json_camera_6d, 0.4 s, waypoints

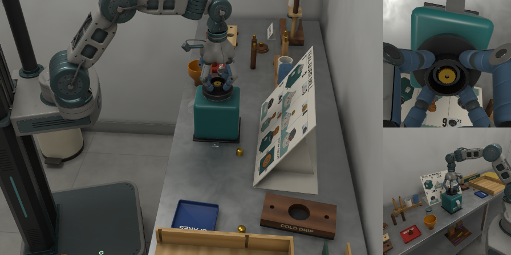R 83 -149 1517, 3 77 64, 67 -49 56, 50, tips 0 -34 156, 34 0 157, 0 35 157, -35 0 157. Base. Camera 1057, -3 -77 -64
{"arm": {"position": [0.083, -0.149, 1.517], "rotation": [-0.742, -0.407, 0.532, 0.669, -0.491, 0.558], "gripper": 0.050, "thumb": [0.000, -0.034, 0.156], "index": [0.034, 0.000, 0.157], "middle": [0.000, 0.035, 0.157], "ring": [-0.035, 0.000, 0.157]}, "base": [0.000, 0.000, 0.000]}

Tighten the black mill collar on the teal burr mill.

{"arm": {"position": [0.084, -0.149, 1.517], "rotation": [0.060, -0.636, 0.769, 0.998, 0.012, -0.068], "gripper": 0.036, "thumb": [0.000, -0.012, 0.146], "index": [-0.001, 0.000, 0.138], "middle": [0.000, -0.001, 0.138], "ring": [0.002, 0.000, 0.138]}, "base": [0.000, 0.000, 0.000]}
